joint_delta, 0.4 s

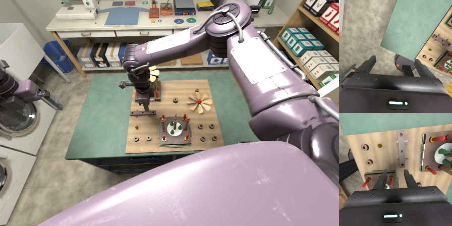R joints 96 15 -119 78 -64 12 85, 530 -78 158, -1 0 -100, 93 -36 -1, 48. L joints 125 43 -131 90 -75 25 132, 532 294 323, 0 0 -100, 0 -100 0, 110. Torso joints 897. Base. Head -23 59. Camera 120 -26 733, 48 -21 -86, -39 -92 0

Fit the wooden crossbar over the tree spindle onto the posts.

R390362460244545537427500 L501500501502500500501500 B500500500 E501500
